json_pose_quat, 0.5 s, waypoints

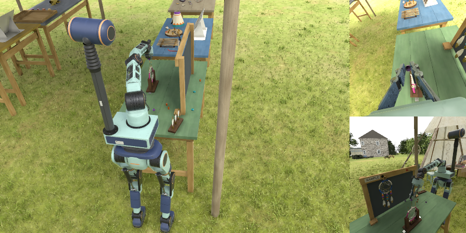R 911 187 306, 69 16 -70, 22 -97 0, 18. Base. Camera -1168 -524 1360, 76 19 -62, 20 -98 -5
{"arm": {"position": [0.911, 0.187, 0.306], "rotation": [0.046, -0.916, -0.103, -0.384], "gripper": 0.018}, "base": [0.000, 0.000, 0.000]}

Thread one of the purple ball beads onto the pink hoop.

{"arm": {"position": [0.911, 0.187, 0.253], "rotation": [0.045, -0.916, -0.103, -0.384], "gripper": 0.012}}
